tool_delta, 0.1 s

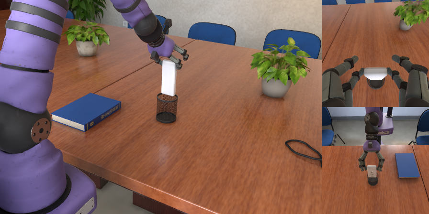R 53 321 1023, 38 64 67, 87 0 -49, 78, tips 18 -47 146, 18 47 146, -18 33 150, -18 -33 150. Camera 1322, 2 45 89, 100 -5 0

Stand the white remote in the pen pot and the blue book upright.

R472500526500501500501t500499501i500500499m500490499r500510499
